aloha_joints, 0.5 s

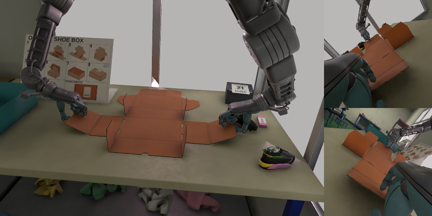R joints 26 27 -59 56 91 -90 -133, 303 -188 19, -25 17 -95, -79 54 31, 25, tips 16 19 106, 16 74 108, 6 44 74, -10 40 66. L joints -43 35 -77 70 -122 -67 132, -178 139 17, 27 -18 -95, -78 53 -32, 25, tips 16 -19 107, 16 -74 107, 6 -44 74, -10 -40 66. Torso joints 576. Base. Camera -333 -773 495, 45 78 -43, 87 -49 4
[-0.757, 0.608, -1.337, 1.213, -2.123, -1.165, 2.308, 0.26, 0.016, -0.019, 0.107, 0.016, -0.074, 0.107, 0.006, -0.044, 0.074, -0.010, -0.040, 0.066, 0.448, 0.479, -1.033, 0.985, 1.580, -1.576, -2.317, 0.26, 0.016, 0.019, 0.106, 0.016, 0.074, 0.108, 0.006, 0.044, 0.074, -0.010, 0.040, 0.066, 0.576, 0.000, 0.000, 0.000]

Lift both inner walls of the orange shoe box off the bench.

[-0.755, 0.634, -1.314, 1.319, -2.076, -1.078, 2.230, 0.25, 0.016, -0.019, 0.106, 0.016, -0.075, 0.107, 0.006, -0.044, 0.074, -0.010, -0.040, 0.066, 0.398, 0.519, -1.038, 1.113, 1.561, -1.539, -2.250, 0.26, 0.016, 0.019, 0.107, 0.016, 0.074, 0.108, 0.006, 0.044, 0.074, -0.010, 0.040, 0.066, 0.576, 0.000, 0.000, 0.000]
